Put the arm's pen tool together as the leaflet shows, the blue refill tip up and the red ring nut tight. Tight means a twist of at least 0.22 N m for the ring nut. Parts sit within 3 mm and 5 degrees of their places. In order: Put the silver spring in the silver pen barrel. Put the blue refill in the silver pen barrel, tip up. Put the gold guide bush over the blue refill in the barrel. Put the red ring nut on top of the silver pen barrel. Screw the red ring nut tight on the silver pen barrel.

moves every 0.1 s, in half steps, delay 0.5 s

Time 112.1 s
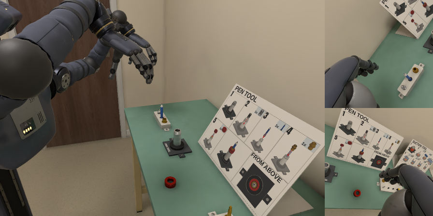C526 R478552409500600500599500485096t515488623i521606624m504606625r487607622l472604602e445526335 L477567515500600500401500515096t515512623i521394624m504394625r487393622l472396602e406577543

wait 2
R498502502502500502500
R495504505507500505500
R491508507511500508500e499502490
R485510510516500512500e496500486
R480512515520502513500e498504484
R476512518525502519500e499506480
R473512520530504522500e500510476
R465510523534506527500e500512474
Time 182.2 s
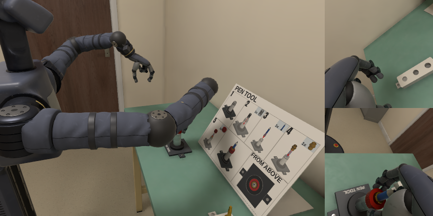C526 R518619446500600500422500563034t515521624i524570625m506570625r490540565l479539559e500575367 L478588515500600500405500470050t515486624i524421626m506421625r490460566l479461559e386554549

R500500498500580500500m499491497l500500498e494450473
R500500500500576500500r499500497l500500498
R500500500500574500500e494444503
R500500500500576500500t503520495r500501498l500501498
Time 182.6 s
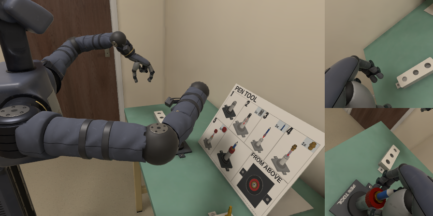C526 R518619446500600499476501597032t515523624i524570625m507570625r491540562l479539556e499570348 L478588515500600500405500470050t515486624i524421626m506421625r490460566l479461559e386553549

R500500500498580500500
R500500500498584500500
R500500500498594498500r499501499l500501499e505482562
R500500500498604498500
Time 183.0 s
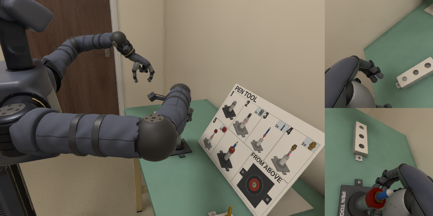C526 R518619446499600500534500594032t515522624i524570625m506569625r490540559l479540554e498560345 L478588515500600500405500470050t515486624i524421626m506421625r490460566l479461559e386553549

R500500502498610498500e500488597
R500500502498612500500r500501499l500501499
R500500502498610500500e490504607
R500500502498610500500
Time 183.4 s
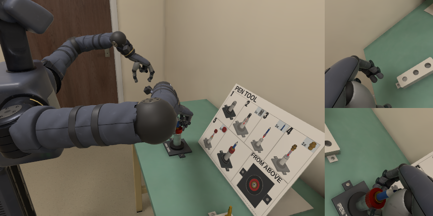C526 R518619446499600500587501550032t515522624i524570625m506569625r490541557l479541552e498555353 L478588515500600500405500470050t515486624i524421626m506421625r490460566l479461559e386554549

R500500500496610501500e482514594
R500500500496610501500e473498591
R502500502498612500500
R502500502498612500500t505521495r500501500e474526571
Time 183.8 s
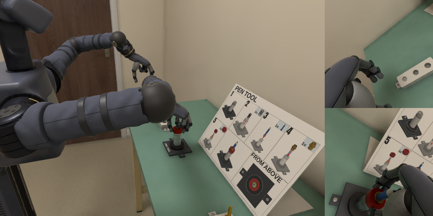C526 R518619446499600501598501480032t514522624i524569625m506569625r490542556l478542551e497554374 L478588515500600500405500470050t515486624i524421626m506421625r490460566l479461559e386554549

R502500500498610502500e470508567
R500502500498608502500e465496562
R502500500500574500500e476494540
R502498500500530500500
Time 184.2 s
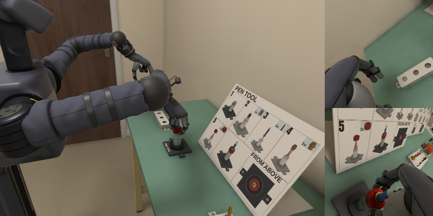C526 R518619446500600500553500415032t513522624i524569625m506569625r490542556l478542551e493556392 L478588515500600500405500470050t515486624i524421626m506421625r490460566l479461559e386554549

hold
R502500500
R500500500500500500500
hold
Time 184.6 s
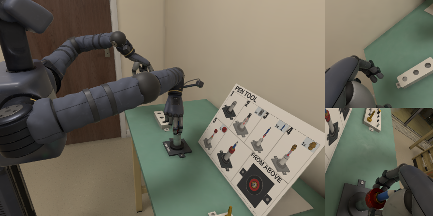C526 R518619446500600499474500404032t514522624i524569625m506569625r490543556l478542551e487557404 L477588515500600500405500470050t515486624i524421626m506421625r490460566l479461559e386554549

hold
hold
R500500500500500500500
Rt506521495i498489497
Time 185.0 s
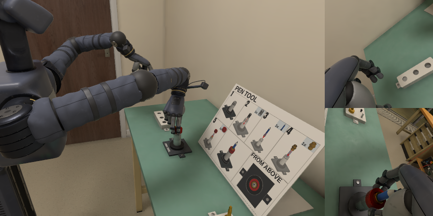C526 R518619446500600499471500404032t514522624i524569625m506569625r490543556l478542551e487557404 L478588515500600500405500470050t515486624i524421626m506421625r490460566l479461559e386554549

hold
hold
hold
R504500499500494502500t502511498i499493499m500495499
R504500497500484502500t500501500i500499500m500499500
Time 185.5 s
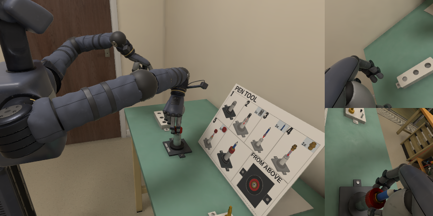C526 R518619446501600499471500404032t515522624i524570625m506569625r490543556l478542551e487557404 L478588515500600500405500470050t515486624i524421626m506421625r490460566l479461559e386554549

R504500497500458502500t499498500i500501500m500501500e513500476
R504502497500428502500t500498500i500502500m500503500e524508460
R502502500500406502500t500497500i500504500m500504500e530514445
R500498502502396500500e524480442
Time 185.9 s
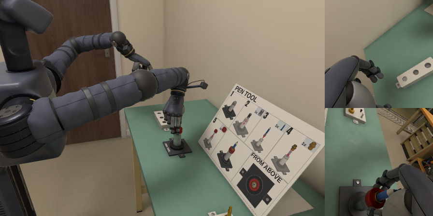C526 R518619446500600499474500403033t516522624i524571626m506569625r490543556l478542551e487557404 L478588515500600500405500470050t515486624i524421626m506421625r490460566l479461559e386554549

R498496502502392500500t500498500e515450439
R498498498500390498500t499499500m500501500r500500503l501498502
R498500498500390500500t499500500m501501500r500499504l500499503
R500500498500390500500r500497505l501498506
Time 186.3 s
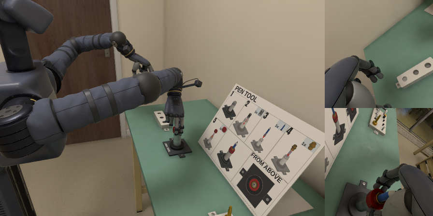C526 R518619446499600500521500402038t516519625i524573626m505572625r490543556l478542551e491558396 L478588515500600500405500470050t515486624i524421626m506421625r490460566l479461559e386554549

R500500498500390500500r500498505l500499504
R500500498500390502500t500501500m500501500r500500504
R500500500500390502500r500501503l500500502e505504400
R500500500502392502500r500500502
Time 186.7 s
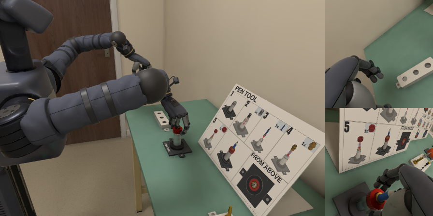C526 R518619446500600500586500449042t515517625i524575626m506574625r490542559l478541553e495549381 L477588515500600500405500470050t515486624i524421626m506421625r490460566l479461559e386554549

R500500500502404500500r500500502l500500502
R502500498502416500500r500499501e497516442
R502502500500422502500
R502500500502428502500l501499501
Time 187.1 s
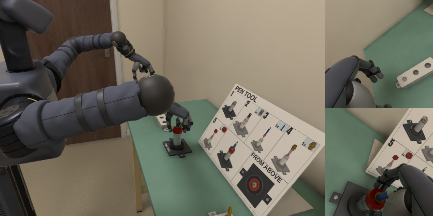C526 R518619446500600499592501539042t515518625i524575626m506575625r490541564l478540558e497549361 L478588515500600500405500470050t515486624i524421626m506421625r490460566l479461559e386554549

R502500500502430502500
R502500500500430502500
R500500502500426500500e511582506
R500500502502420500500e511602521
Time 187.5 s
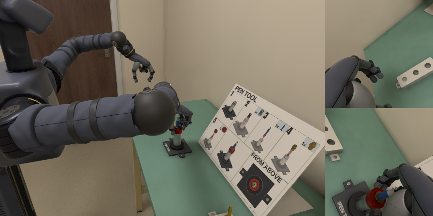C526 R518619446500600499556501583042t515518625i524575626m506576625r490540566l478540559e497552348 L478588515500600500405500470050t515486624i524421626m506421625r490460566l479461559e386554549

R502504498500414500500e506590540
R502502498500404500500
R500498500500396500500
R498500502500392500500
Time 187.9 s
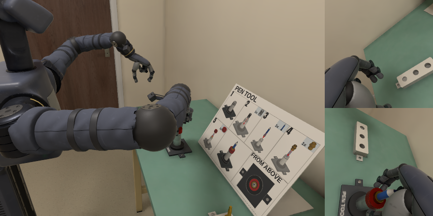C526 R518618446500600500506500600042t515518625i524575626m506576625r490540566l479539560e498563346 L478588515500600500405500470050t515486624i524421626m506421625r490460566l479461559e386553549

R498500502500404500500
R498498502500444500500
R500498500498482498500
hold
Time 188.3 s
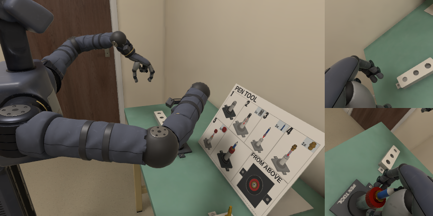C526 R518619446500600501433499574042t515518625i524575626m506576625r490540566l479539560e500577359 L478588515500600500405500470050t515486624i524421626m506421625r490460566l479461559e386553549

hold
Rt500505500i500494500m500495500
R500500500500504498500
R500500500500508500500t500505500i500493500m500495500e502494490
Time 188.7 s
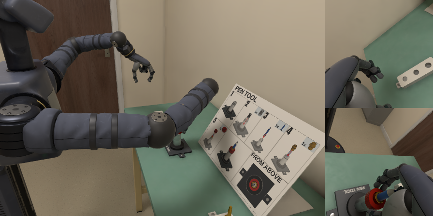C526 R518619446499600500411499546042t515518625i524575626m506576625r490540566l479539560e499576374 L478588515500600500405500470050t515486624i524421626m506421625r490460566l479461559e386553549

R500500498500518500500t499500500i500498500m500498500
R502500498500548500500t500508498i499495499m500497499l500500499
R502500498500578500500t502516496i499492497m500494497r500500497l500500498
R502500498500596500500t503522495i498488497m500491497l501500497e499496399
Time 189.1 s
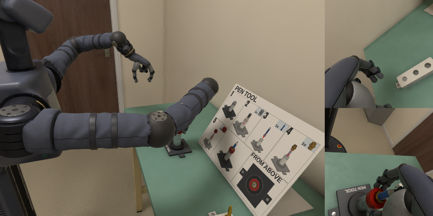C526 R518619446500600500412500547036t515521625i524571626m506572625r490540566l479539560e499576373 L478588515500600500405500470050t515486624i524421626m506421625r490460566l479461559e386553549

R502500498500602500500t503520495r500500497
R500498498502596500500i498488497r500500497l501501497e492464422 Le500500500
R500498500502588500500t503518495i498487497r500500497
R500500500500584500500r500500497l500500498
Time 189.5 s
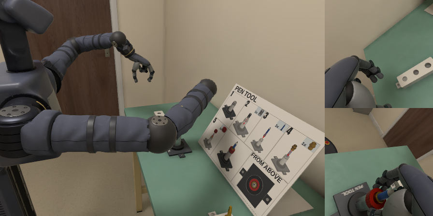C526 R518619446500600499440500580032t514523624i524571626m506571625r490540564l479539558e500577363 L478588515500600500405500470050t515486624i524421626m506421625r490460566l479461559e386554549

R500498500500580500500t503519495r500500497l500500498
R500498500500576500500e498452498
R500500500500576500500r500501498l500501498
R500500500500580498500
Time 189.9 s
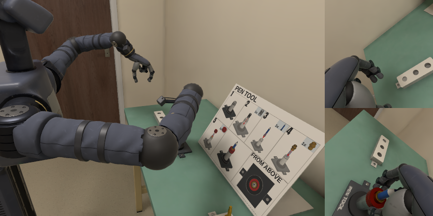C526 R518619446500600500497500600032t515524624i524571626m506570625r490540561l479540555e499570346 L478588515500600500405500470050t515486624i524421626m506421625r490460566l479461559e386554549

R500500500500586500500e504480540
R500500500500596500500r499501499l500501499
R500500500498606500500e504484584
R502500500498610500500
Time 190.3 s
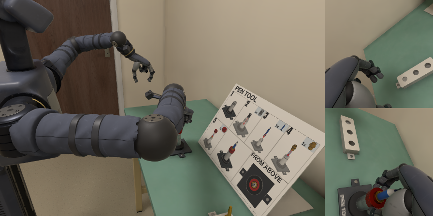C526 R518619446499600500552501585032t515523624i524570626m506570625r491540558l479540553e498562345 L478588515500600500405500470050t515486624i524421626m506421625r490460566l479461559e386553549

R502500500498612500500r500502499l500501499
R502500500500612500500e491506604
R500500500498612500500e485504599
R500500500498612500500e474480599
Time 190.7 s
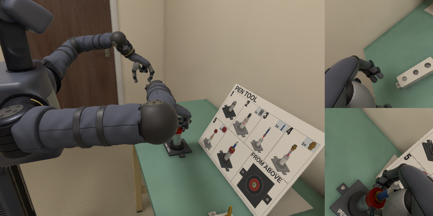C526 R518619446500600500598500521032t515523624i524570626m506570625r490541557l478541551e499558358 L478588515500600500405500470050t515486624i524421626m506421625r490460566l479461559e386554549

R500500500498612500500e469476592
R502498500500612500500
R502500500500610502500e476520566
R500500498500594502500e476504556
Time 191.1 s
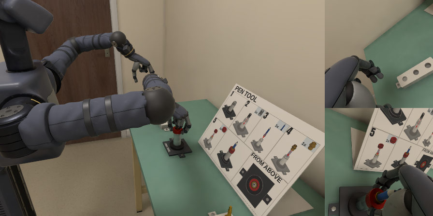C526 R518619446500600501587500451032t515522624i524569626m506569625r490543556l478542551e497559378 L478588515500600500405500470050t515486624i524421626m506421625r490460566l479461559e386554549

R500498500500572500500t505520495i498490497e477490546
R500500500500560502500e479492534
R500500498500556502500e478490532
R502500498502540502500e483486525
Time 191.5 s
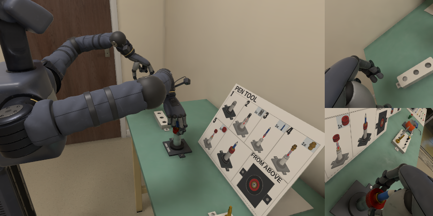C526 R518619446500600500514500401032t514522624i524569626m506570625r490543556l478542551e492559396 L478588515500600500405500470050t515486624i524421626m506421625r490460566l479461559e386554549

R502498500
hold
R502500498500500500500
hold
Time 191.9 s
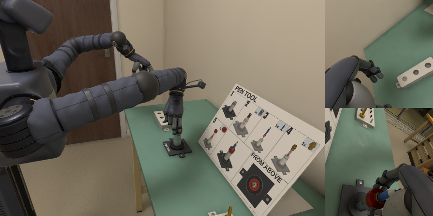C526 R518619446500600499474499403032t515522624i524569625m506569625r490543556l478542551e487557404 L478588515500600500405500470050t515486624i524421626m506421625r490460566l479461559e386554549

Rt504519496i499490498m500494498
R502498498502496502500t502508498i499495499m500497499
R502498498502490502500t500499500i500501500m500501500
R502500498500466500500t500498500i500502500m500502500e511500482
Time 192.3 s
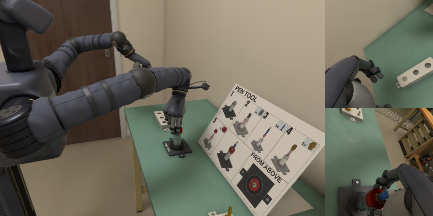C526 R518619446500600500467500406032t515522624i524570625m506569625r490543556l478542551e486556405 L478588515500600500405500470050t515486624i524421626m506421625r490460566l479461559e386554549

R500500500500436500500t500498500i500503500m500503500e522504468
R500502500500414502500t500497500i500504500m500503500e529510449
R500500500500402500500m500503500e530504441
R500498500502398500500e521474440
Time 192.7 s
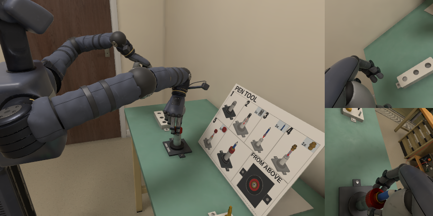C526 R518619446500600500473500404035t515521624i524570626m506571625r490543556l478542551e486555405 L478588515500600500405500470050t515486624i524421626m506421625r490460566l479461559e386554549

R500498500502396500500t499500500i500501500r500498504l500498504
R498500498500396500500t500501500m500501500r500499504l500499503
R498500500500396500500r500498507l501498506
R500500500500398500500l500500503
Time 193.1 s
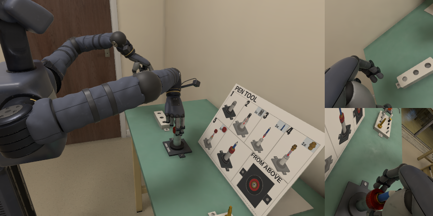C526 R518619446500600500528500404041t515518624i524574626m506574625r490543556l478542551e491556395 L478588515500600500405500470050t515486624i524421626m506421625r490460566l479461559e386554549

R500500498500398500500r500499505l500500503
R500500498500396500500r500500502l500500502e510496402
R500500498502396502500r500500502
R500500498502398502500e501510409
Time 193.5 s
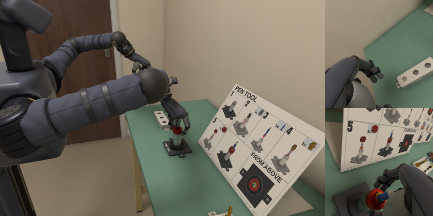C526 R518619446500600500588500453042t515518624i524575626m506575625r490541561l478540555e495549380 L478588515500600500405500470050t515486624i524421626m506421625r490460566l479461559e386554549

R502502500502400502500l501500501
R502500500502408500500
R502500500502422500500l500499501e498514460
R502500500500430502500l500499501
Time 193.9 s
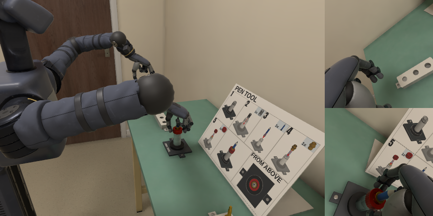C526 R518619446500600499596500529042t515518624i524575626m506575625r490540565l478540558e497549361 L478588515500600500405500470050t515486624i524421626m506421625r490460566l479461559e386554549

R502500500502450502500
R502500500502478502500
R502500500
R500500500500500500500
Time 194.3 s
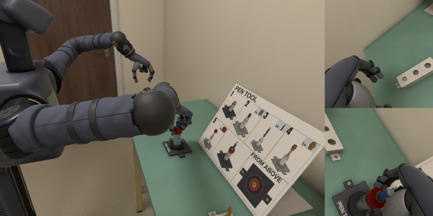C526 R518619446501600500556500583042t515518624i524575626m506575625r490540566l479540559e497552348 L478588515500600500405500470050t515486624i524421626m506421625r490460566l479461559e386554549

hold
R500500500
R500500500500486500500
R500500500500462500500
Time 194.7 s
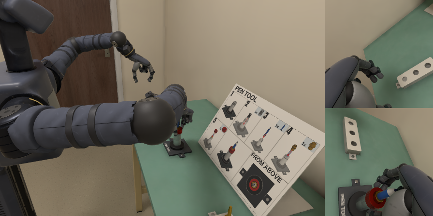C526 R518619446500600500536500593042t515518624i524575626m506575625r490540566l479539560e497554346 L478588515500600500405500470050t515486624i524421626m506421625r490460566l479461559e386554549

R500500500500442500500e509554505
R500500500500430500500
R500502500500422500500
R500500502500418500500
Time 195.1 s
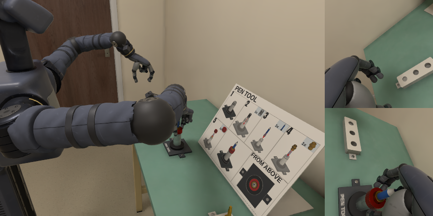C526 R518619446500600500532500595042t515518624i524575626m506575625r490540566l479539560e497555346 L478588515500600500405500470050t515486624i524421626m506421625r490460566l479461559e386554549

R500500502500416500500
R500500502500414500500
R500500500500416500500
R500500500500416500500e495498592
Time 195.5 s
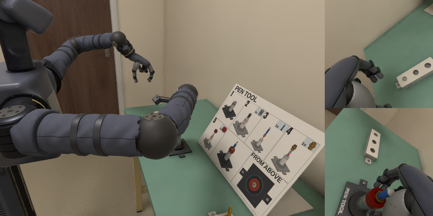C526 R518619446500600500476500597042t515518624i524575626m506575625r490540566l479539560e499567348 L478588515500600500405500470050t515486624i524421626m506421625r490460566l479461559e386554549

R500500500500434500500
R500498500500468498500
hold
hold
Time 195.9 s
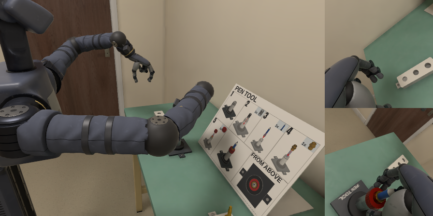C526 R518619446499600500423499564042t515518624i524575626m506575625r490540566l479539560e500573364 L478588515500600500405500470050t515486624i524421626m506421625r490460566l479461559e386554549

hold
hold
R500500502498502500500t500504500i500495500m500496500
R500500500500504500500t500505500m500495500
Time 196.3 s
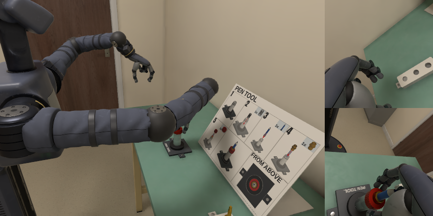C526 R518619446500600501411499545042t515518624i524575626m506575625r490540566l479539560e499572374 L478588515500600500405500470050t515486624i524421626m506421625r490460566l479461559e386554549

R500500500500508500500t500505500i500494500m500495500
R500500500500518500500t499500500i500499500m500495500
R500500500500548500500t500501500i500498500m500499500
R500500500500578500500t502513497i499493498m500495498r500500499l500500499e505494412
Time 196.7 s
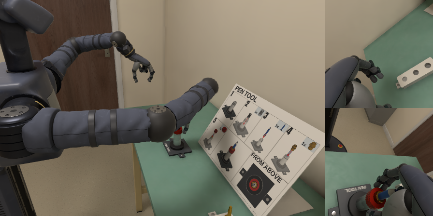C526 R518619446500600500411500546040t515519624i524574626m506575625r490540566l479539560e499572374 L478588515500600500405500470050t515486624i524421626m506421625r490460566l479461559e386554549

R500500498500596500500t504526493i498488497m500490496r500500497l501500497
R500500498500600500500t505533489i498484495m500487495
R498498498502594500500r500500497l501501497e491458425
R498498500502586500500i497483495m499486495r500500497l501500497
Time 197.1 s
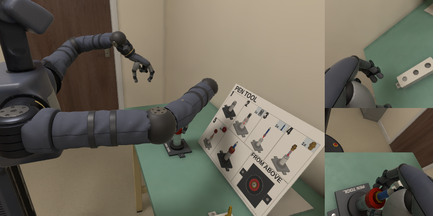C526 R518619447500600500426500567035t514520625i524571626m506570626r490540566l479539560e500572368 L478588515500600500405500470050t515486624i524421626m506421625r490460566l479461559e386554549

R498498500502580500500r500500497l500500498e490436471
R498498500500576500500r500500497l500500498
R498498502500572500500
R498498502500572500500r500501497l500501498e498474510
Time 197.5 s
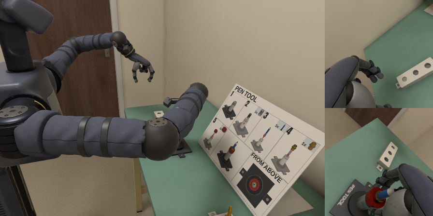C526 R519619446500600500488500599031t514524624i525570625m506569625r490540562l479540556e499567350 L478588515500600500405500470050t515486624i524421626m506421625r490460566l479461559e386554549

R498498502500576498500
R498498502500580498500
R498498502500588498500t506531489m501487495r499501499l500501499
R499498504500598500500
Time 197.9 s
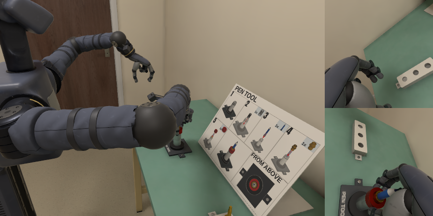C526 R518619446499600500536501593031t514523624i524570625m505568625r490540559l479540554e497554346 L478588515500600500405500470050t515486624i524421626m506421625r490460566l479461559e386554549

R501498504498604500500e501490589
R501498504498606498500r500501499l500501499
R501498504498606498500e491498602
R501498504498606498500
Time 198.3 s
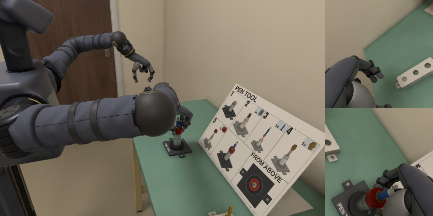C526 R518619446499600500587500549031t514523624i524570625m506569625r490541557l478541552e497552353 L478588515500600500405500470050t515486624i524421626m506421625r490460566l479461559e386554549

R501498504498606500500
R501498504498606500500e482522586
R503498504498598500500e478510580
R503498504498590500500
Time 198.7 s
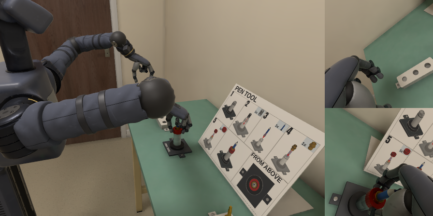C526 R518619446499600501598501482031t514523624i524570625m506569625r490542556l478542551e497551372 L478588515500600500405500470050t515486624i524421626m506421625r490460566l479461559e386554549

R500498502498582500500t510531489r500501499
R500498500500574500500
R500498500500566500500t514531490m499485495e483506537
R500498502500560500500e480492539
